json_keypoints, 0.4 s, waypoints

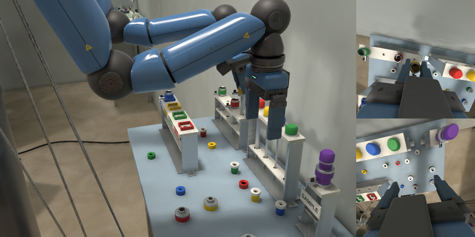R 519 -276 248, 0 0 -100, 0 -100 0, 94. L 619 46 206, 29 0 -96, 1 -100 0, 29. Base. Camera 192 -887 584, 20 88 -43, 97 -24 -4
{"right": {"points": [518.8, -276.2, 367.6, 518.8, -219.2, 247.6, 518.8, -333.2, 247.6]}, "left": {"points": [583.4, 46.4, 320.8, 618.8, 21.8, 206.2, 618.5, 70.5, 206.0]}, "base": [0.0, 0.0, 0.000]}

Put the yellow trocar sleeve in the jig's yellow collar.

{"left": {"points": [572.9, 51.0, 370.4, 608.0, 40.5, 255.7, 607.9, 61.0, 255.6]}, "base": [0.1, 0.1, 0.000]}
